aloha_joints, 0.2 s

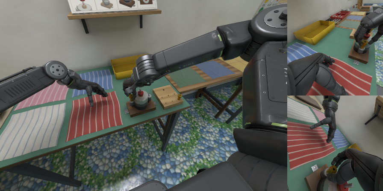R joints 127 40 -126 123 -107 48 -114, 483 -95 109, -2 -1 -100, 92 40 -2, 24, tips 13 20 105, 20 57 106, 6 57 105, -8 34 54, -18 33 49. L joints 90 34 -90 81 113 -64 15, 536 51 85, -52 -23 -83, -72 63 28, 81, tips 13 10 103, 18 -89 104, 3 -90 105, -11 -90 102, -24 -88 86. Torso joints 594. Base. Head -20 45. Camera 130 -28 467, 66 -24 -71, -34 -94 0
[1.565, 0.591, -1.567, 1.420, 1.980, -1.122, 0.261, 1.00, 0.013, 0.010, 0.103, 0.018, -0.089, 0.104, 0.003, -0.090, 0.105, -0.011, -0.090, 0.102, -0.024, -0.088, 0.086, 2.210, 0.700, -2.192, 2.142, -1.865, 0.833, -1.982, 0.30, 0.013, 0.020, 0.105, 0.020, 0.057, 0.106, 0.006, 0.057, 0.105, -0.008, 0.034, 0.054, -0.018, 0.033, 0.049, 0.594, 0.000, 0.000, 0.000, -0.350, 0.784]

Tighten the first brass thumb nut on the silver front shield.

[1.566, 0.590, -1.567, 1.419, 1.981, -1.124, 0.260, 1.00, 0.013, 0.010, 0.103, 0.018, -0.089, 0.104, 0.003, -0.090, 0.105, -0.011, -0.090, 0.102, -0.024, -0.088, 0.086, 2.150, 0.794, -2.156, 2.061, -1.559, 0.657, -2.699, 0.30, 0.013, 0.021, 0.105, 0.020, 0.057, 0.106, 0.006, 0.057, 0.105, -0.008, 0.034, 0.055, -0.018, 0.034, 0.049, 0.594, 0.000, 0.000, 0.000, -0.349, 0.783]
